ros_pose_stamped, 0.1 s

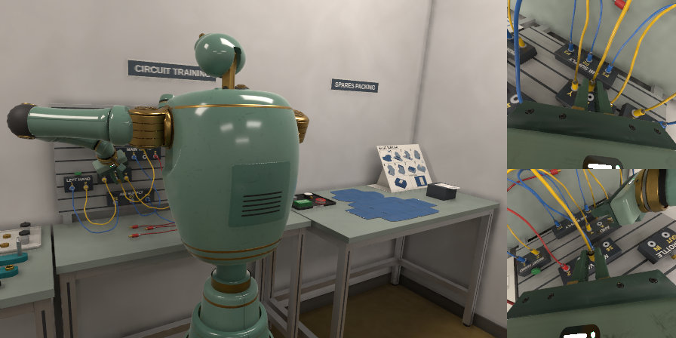R 484 151 317, 52 33 -78, -1 92 39, 12. L 512 242 186, 50 -35 -79, 1 92 -39, 12. Base. Camera -888 473 523, 84 -51 -20, -51 -86 5
right_pose: {position: {x: 0.4839, y: 0.1506, z: 0.3167}, orientation: {x: 0.051, y: 0.943, z: 0.191, w: 0.268}}
right_gripper: {position: 0.0118}
left_pose: {position: {x: 0.5116, y: 0.2416, z: 0.1858}, orientation: {x: -0.048, y: 0.945, z: -0.196, w: 0.257}}
left_gripper: {position: 0.0118}
base: {forward: 0.0000, left: 0.0000, turn_left: 0.000}

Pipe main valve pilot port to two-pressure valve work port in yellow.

right_pose: {position: {x: 0.4839, y: 0.1506, z: 0.3168}, orientation: {x: 0.051, y: 0.943, z: 0.192, w: 0.268}}
right_gripper: {position: 0.0000}
left_pose: {position: {x: 0.5168, y: 0.2439, z: 0.1852}, orientation: {x: -0.048, y: 0.945, z: -0.196, w: 0.257}}
left_gripper: {position: 0.0000}
base: {forward: 0.0000, left: 0.0001, turn_left: 0.000}
